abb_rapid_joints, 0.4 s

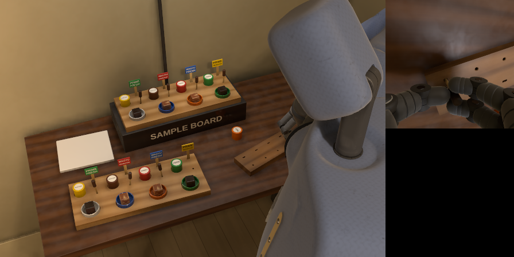R joints 66 123 -119 111 -24 5 39, 167 -814 60, 29 6 -95, 79 55 28, 0, tips 0 -11 159, 15 7 160, -15 7 160. Torso joints 887. Base. Camera 110 559 1298, 23 -71 -66, -96 -27 -4
MoveAbsJ [66.2,122.5,-118.8,110.7,-24.5,4.8,39.5], vmax, fine, tool0;
g_MoveTo 0.0;
Set_thumb [0.0,-11.4,158.6];
Set_index [15.2,7.4,159.9];
Set_middle [-15.2,6.9,159.7];
Set_torso [887.0];
Set_base [0.0,0.0,0.0];

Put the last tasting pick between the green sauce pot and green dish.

MoveAbsJ [65.2,123.6,-116.7,111.7,-25.6,5.1,39.8], vmax, fine, tool0;
g_MoveTo 0.1;
Set_thumb [0.0,-10.3,157.4];
Set_index [15.2,6.2,159.4];
Set_middle [-15.2,6.0,159.3];
